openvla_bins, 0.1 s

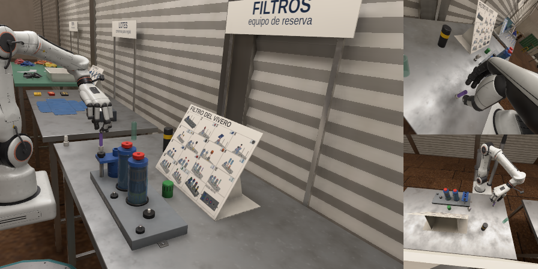R -456 -34 1328, -9 95 29, 79 24 -56, 33, tips 21 40 177, 34 93 178, 9 94 178, -14 57 94, -30 56 85. Base. Camera 507, 9 -95 -29

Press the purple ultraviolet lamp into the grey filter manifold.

127 135 130 128 128 128 60 128 128 128 128 127 128 128 127 128 128 128 128 128 128 128 128 128 128
